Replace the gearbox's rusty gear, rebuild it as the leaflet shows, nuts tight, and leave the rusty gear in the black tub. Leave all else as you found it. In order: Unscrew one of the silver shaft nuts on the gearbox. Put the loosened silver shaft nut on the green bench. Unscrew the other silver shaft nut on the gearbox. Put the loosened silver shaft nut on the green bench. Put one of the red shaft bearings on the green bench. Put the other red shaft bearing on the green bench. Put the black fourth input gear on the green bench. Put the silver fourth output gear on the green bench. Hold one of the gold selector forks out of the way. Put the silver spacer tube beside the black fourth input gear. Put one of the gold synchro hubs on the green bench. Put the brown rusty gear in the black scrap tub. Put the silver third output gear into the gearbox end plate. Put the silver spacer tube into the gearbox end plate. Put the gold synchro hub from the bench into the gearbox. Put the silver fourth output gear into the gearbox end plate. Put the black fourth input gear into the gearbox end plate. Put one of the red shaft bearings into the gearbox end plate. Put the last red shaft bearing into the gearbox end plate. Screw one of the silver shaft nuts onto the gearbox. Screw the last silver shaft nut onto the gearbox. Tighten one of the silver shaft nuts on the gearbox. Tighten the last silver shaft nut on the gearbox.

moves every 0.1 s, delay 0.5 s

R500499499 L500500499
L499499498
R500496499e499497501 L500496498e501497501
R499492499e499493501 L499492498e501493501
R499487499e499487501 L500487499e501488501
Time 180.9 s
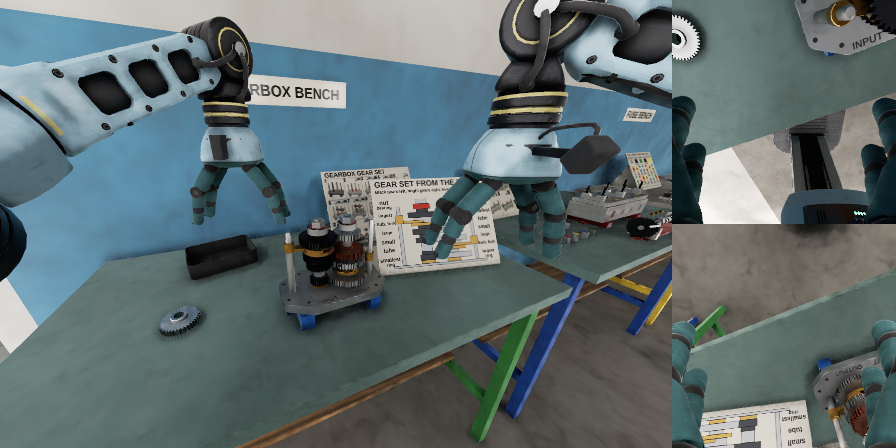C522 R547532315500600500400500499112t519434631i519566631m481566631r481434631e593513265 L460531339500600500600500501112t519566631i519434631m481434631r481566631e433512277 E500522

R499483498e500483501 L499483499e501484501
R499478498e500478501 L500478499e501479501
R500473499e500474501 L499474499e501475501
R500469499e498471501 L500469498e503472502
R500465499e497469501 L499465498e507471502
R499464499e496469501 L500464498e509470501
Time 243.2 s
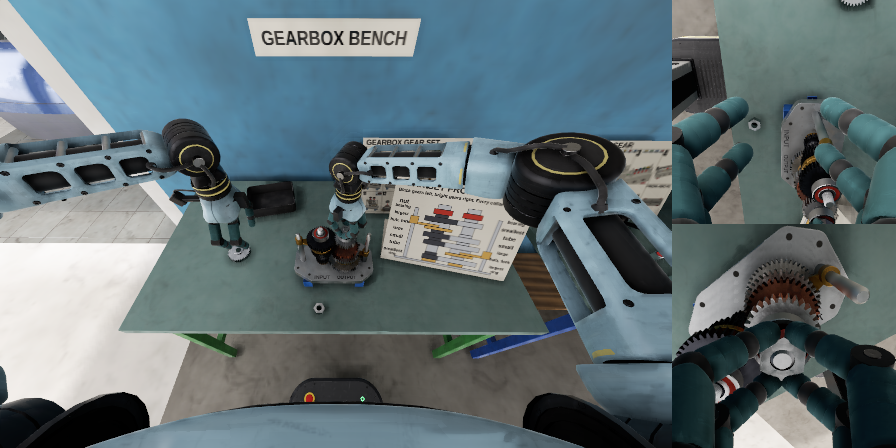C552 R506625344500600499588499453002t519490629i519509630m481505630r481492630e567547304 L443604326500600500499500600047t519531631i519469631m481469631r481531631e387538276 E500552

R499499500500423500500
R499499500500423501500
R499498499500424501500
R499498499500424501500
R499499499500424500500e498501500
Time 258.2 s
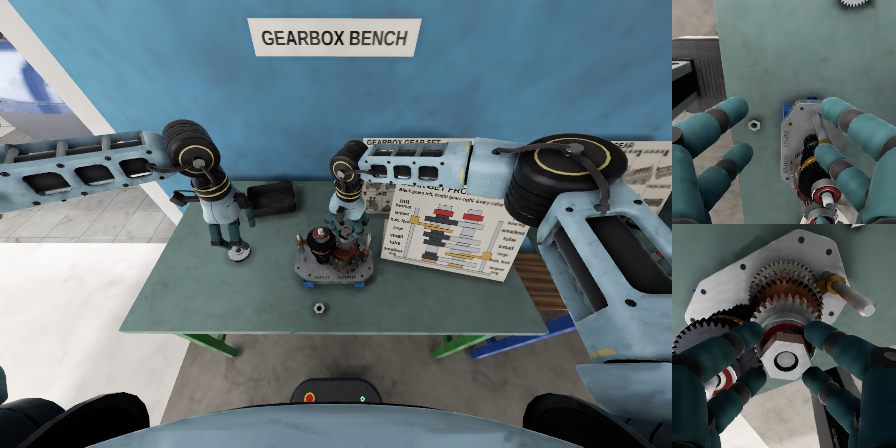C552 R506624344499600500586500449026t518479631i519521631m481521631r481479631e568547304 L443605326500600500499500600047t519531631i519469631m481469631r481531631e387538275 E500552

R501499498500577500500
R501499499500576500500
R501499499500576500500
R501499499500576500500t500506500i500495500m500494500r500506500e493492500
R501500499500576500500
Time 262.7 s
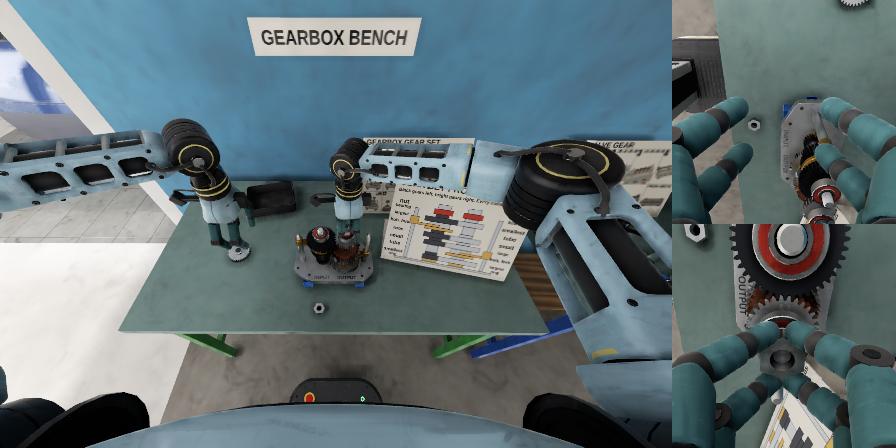C552 R506622344500600500489500599003t519490630i519509631m481505629r481493631e569549304 L443604326500600500499500600047t519531631i519469631m481469631r481531631e387538275 E500552

R520505464499527500500
R519511465499527500500
R516517470499527500500
R514522474499527500500
R511526478499527500500
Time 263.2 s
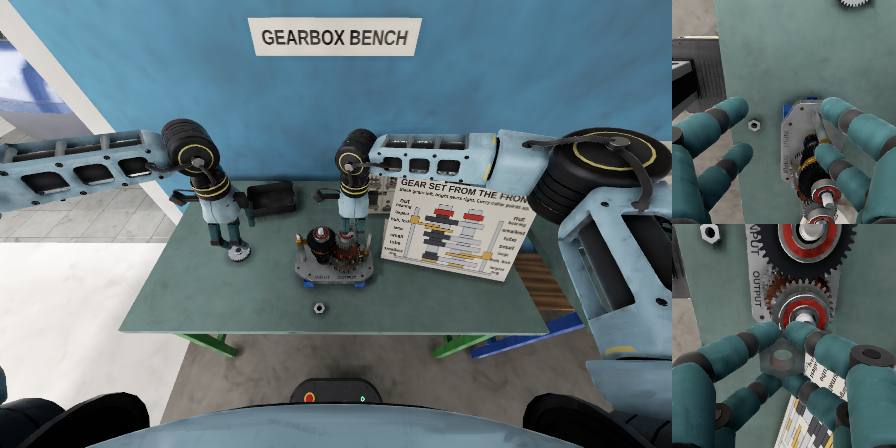C552 R509615337500600501501499600003t519490629i519509631m481505629r481493631e575544302 L443604326500600500499500600047t519531631i519469631m481469631r481531631e387538275 E500552

R510530481499527500500
R509534483500527500500
R508537484500527500500
R508538485500527500500
R508539486500527500500e500517500 L503500499
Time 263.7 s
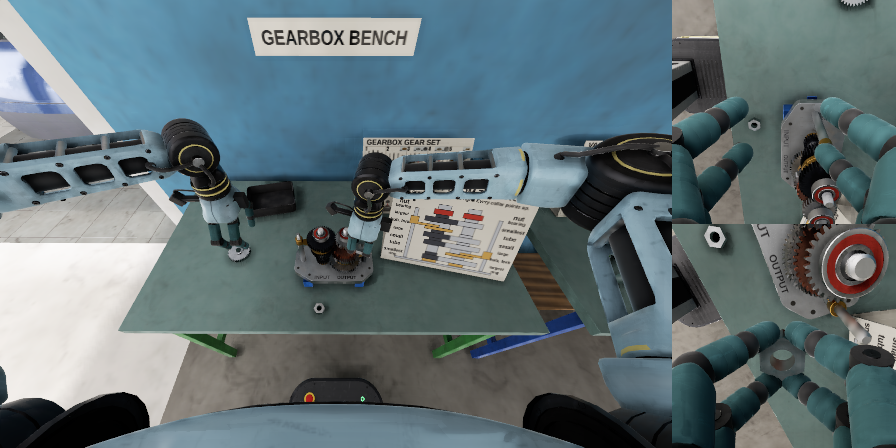C552 R515619327500600500533500594003t519490629i519509631m481505629r481493631e584544299 L443604326500600500499500600047t519531631i519469631m481469631r481531631e387538275 E500552

R508540486500527500500e499518500 L515504504
R508540486500527500500e498519500 L529508510
R507540485500527500500e500519499 L546513517
R508540486500527500500 L558516521
R508540486501527500500 L566518524
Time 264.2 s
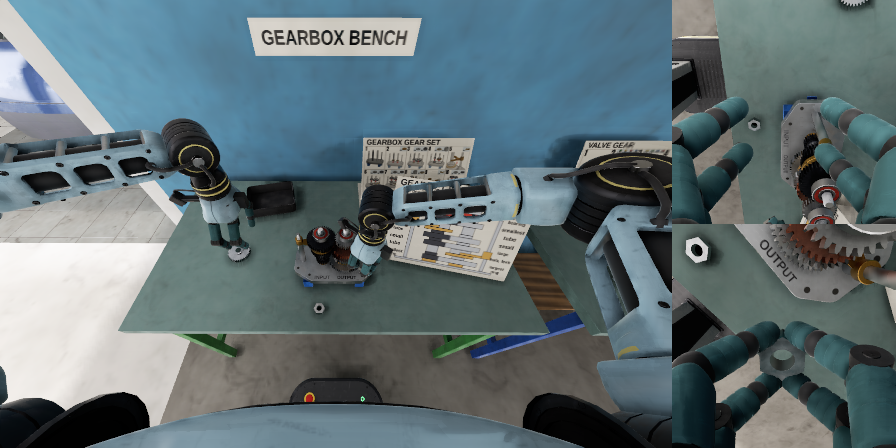C552 R518632321500600500564500577002t519490629i519508631m481505629r481493631e586550299 L443604326500600500499500600047t519531631i519469631m481469631r481531631e387538275 E500552

R507541487501527501500 L570519525
R506541487501527501500 L571520525
R505540489500526500500 L569520524
R503539492500525500500 L561517521
R502535494500523500500 L550514517
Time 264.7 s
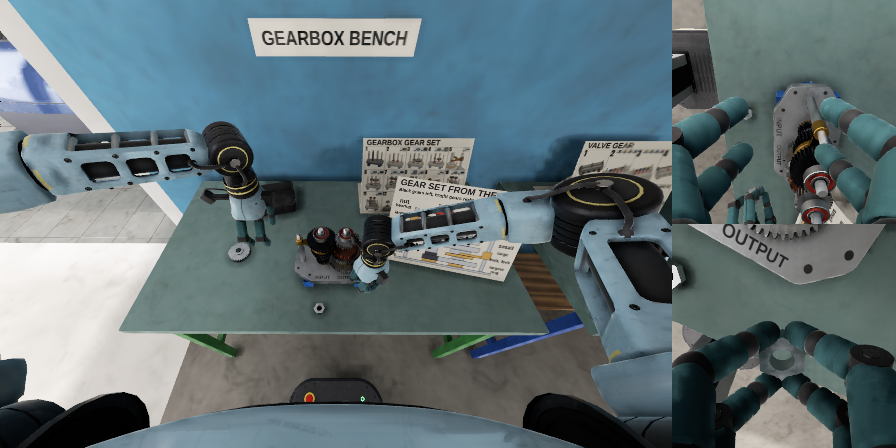C552 R521650315500600499589500546002t519490629i519508631m481505629r481493631e586557298 L457609331499600499499501600047t519531631i519469631m481469631r481531631e395537285 E500552

R501525496501517500500 L533509511
L518504505
R500505498 L507501501
hold
R499500499
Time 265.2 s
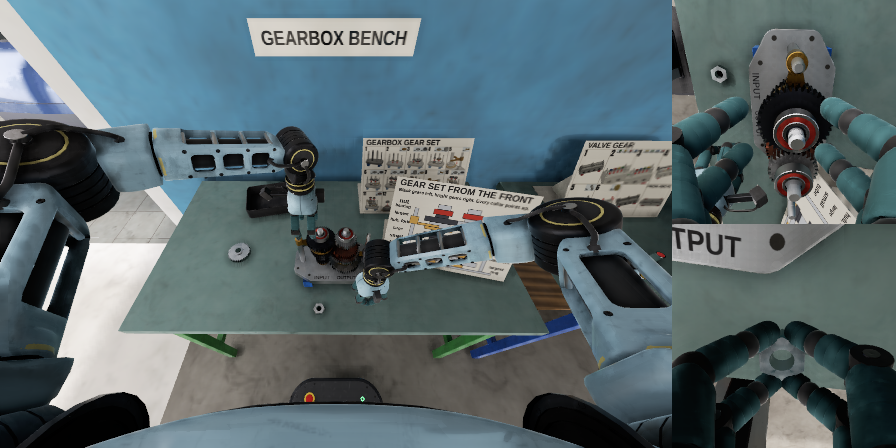C552 R523666311500600499599500512002t519490629i519508631m481504629r481493631e585567297 L481616341499600499499501600047t519531631i519469631m481469631r481531631e418541299 E500552

hold
hold
hold
L499499499
L498499499
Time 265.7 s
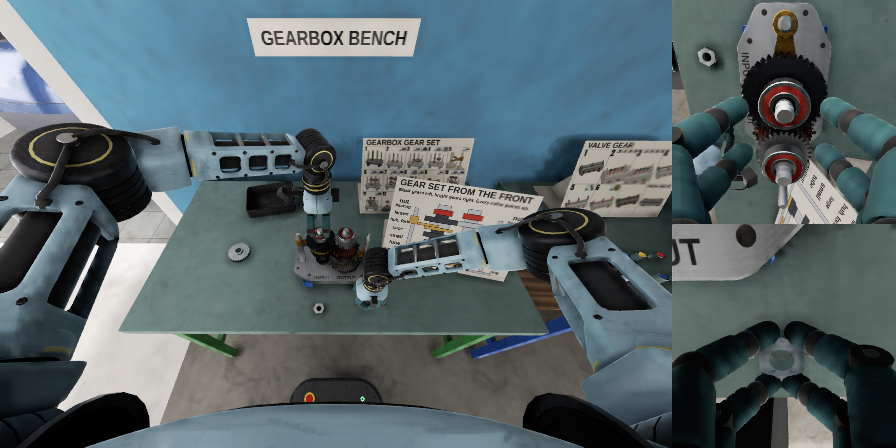C552 R523671311500600500600500500002t519490629i519508631m481504629r481493631e584571296 L488618343500600500499500600047t519531631i519469631m481469631r481531631e426544302 E500552

hold
hold
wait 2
R500507499 L500512499
R500514499 L500524499
R500519499 L500531499
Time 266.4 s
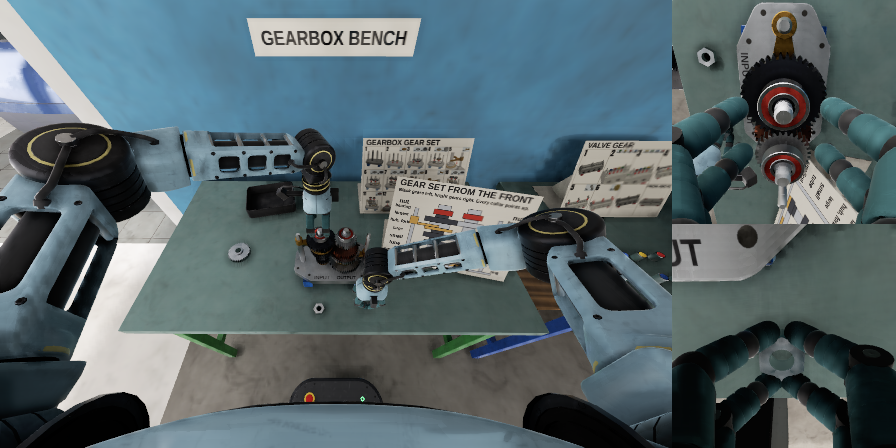C552 R523671311500600500600500501002t519490629i519508631m481504629r481493631e584572296 L488618343500600500499500600047t519531631i519469631m481469631r481531631e426544302 E500552

R500520499 L499530498t500494500i500505500m500506499r500494499
R500516499 L500521498t500488500i500511500m500512499r500488499
R500513498t499509496i500481490m500485492 Lt500488500i500512500m500512500r500487500
Rt499504497i500488493m500492495r500512493 Lt500493500i500508500m500507500r500493500
Rt499496500i500502498m500506500r500497498 Lt500498499i500504499m500505499r500496499
R500502499t499490502i500512501m500515502r500487501 Lt500493497i500512496m500513496r500489496
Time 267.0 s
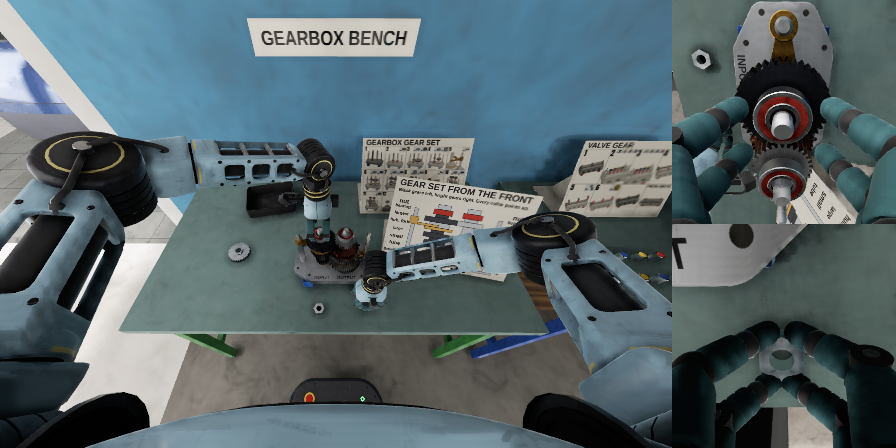C552 R523675311500600500600500501002t519490629i519508631m481504629r481493631e583573296 L488625344500600500499500600046t519531631i519469631m481469631r481531631e427546302 E500552

Rt499489502i500513501m500517502r500485501 Lt500488495i500520492m500520492r500481492
Rt499490502i500514502m500517502r500485502 Li500519493
Rt500492501i500512501m500510501r500487501 Lt500493498i500511497m500511496r500489496
Rt500494501i500510501m500503500r500490501
Rt500495501r500492501
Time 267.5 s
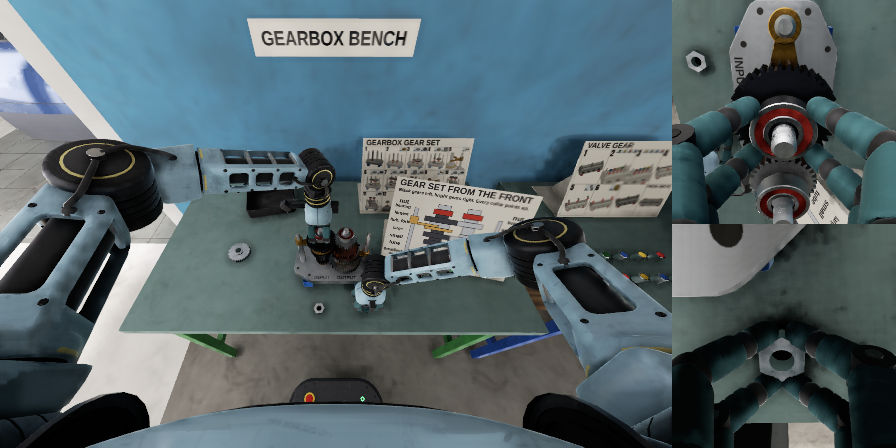C552 R523679311500600500600500501003t519489629i519509630m481505629r481493630e581576296 L488628344500600500499500600030t519522631i519477631m481478631r481522631e428549303 E500552

Rt500502499i500496499m500496499r500504499 Lt499493498
Rt500509498i500486497m500488497r500514497
Rt500514496i500477493m500481494r500522493
Rt500513495i500478492m500482493r500521492
Rt500506498i500489496m500490496r500511496
